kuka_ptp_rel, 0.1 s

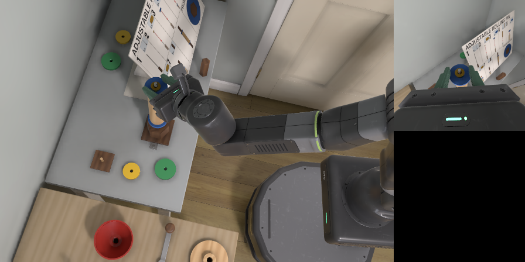R joints 4 36 90 -77 34 -78, 694 -184 322, 56 -58 -59, -72 -69 0, 45. Torso joints 413. Camera 634 228 1132, -5 -35 -94, -99 -7 8

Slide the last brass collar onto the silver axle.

PTP_REL {A1 -0.06, A2 -0.15, A3 0.14, A4 0.02, A5 0.06, A6 0.02}
GRIP(49.9)
